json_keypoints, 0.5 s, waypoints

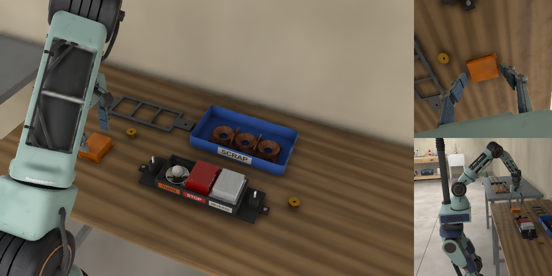R 490 239 918, 0 1 -100, -100 1 0, 87. Base. Camera -139 -317 1660, 69 25 -68, 38 -93 4
{"arm": {"points": [490.3, 237.5, 1038.4, 543.7, 238.8, 918.4, 437.0, 239.4, 918.4]}, "base": [0.0, 0.0, 0.000]}

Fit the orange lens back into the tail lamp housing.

{"arm": {"points": [489.7, 237.3, 1010.3, 543.1, 238.5, 890.3, 436.3, 239.1, 890.3]}}
